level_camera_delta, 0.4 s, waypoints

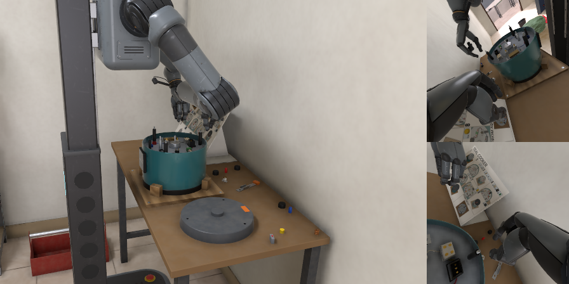R 8 445 1473, 0 100 0, 56 0 83, 9, tips 16 28 124, 25 64 125, 6 43 75, -13 40 67. L -137 480 1702, 0 100 0, -52 0 85, 22, tips 17 -28 123, 25 -66 124, 6 -66 124, -13 -41 67. Base. Camera 682, 1 33 94, 100 -5 0

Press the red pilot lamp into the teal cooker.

R550536552500444501501t500499500i500500500m500500500r500500499 L500500500500500500501t500500500i500500500m500500500r500500500 B500500500
